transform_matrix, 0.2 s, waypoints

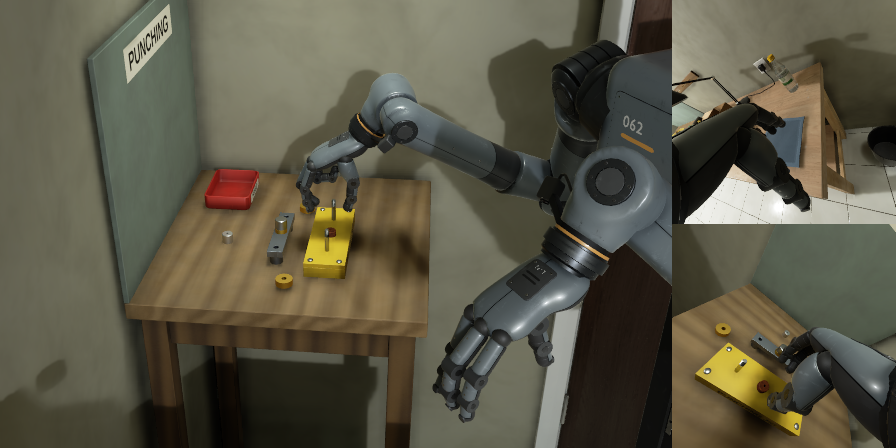R 350 -522 91, 1 0 -100, 85 -53 1, 46, tips 17 15 124, 27 80 125, 6 74 123, -13 40 66. L 483 147 255, 0 0 -100, -100 0 0, 96, tips 17 13 122, 29 -106 123, 6 -107 125, -18 -107 121. Base. Camera 931 685 822, -38 -78 -50, -90 44 0
right matrix: 0.533 0.846 0.009 0.350 0.846 -0.533 -0.004 -0.522 0.002 0.009 -1.000 0.091; gripper: 0.046; thumb: 0.017 0.015 0.124; index: 0.027 0.080 0.125; middle: 0.006 0.074 0.123; ring: -0.013 0.040 0.066
left matrix: 0.000 -1.000 -0.001 0.483 -1.000 0.000 -0.001 0.147 0.001 0.001 -1.000 0.255; gripper: 0.096; thumb: 0.017 0.013 0.122; index: 0.029 -0.106 0.123; middle: 0.006 -0.107 0.125; ring: -0.018 -0.107 0.121
base: 0.000 0.000 0.000

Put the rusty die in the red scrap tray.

right matrix: 0.535 0.845 0.010 0.350 0.845 -0.535 -0.004 -0.522 0.002 0.011 -1.000 0.091; gripper: 0.063; thumb: 0.017 -0.009 0.123; index: 0.029 0.103 0.124; middle: 0.006 0.045 0.086
left matrix: 0.000 -1.000 -0.001 0.483 -1.000 0.000 0.000 0.147 0.000 0.001 -1.000 0.254
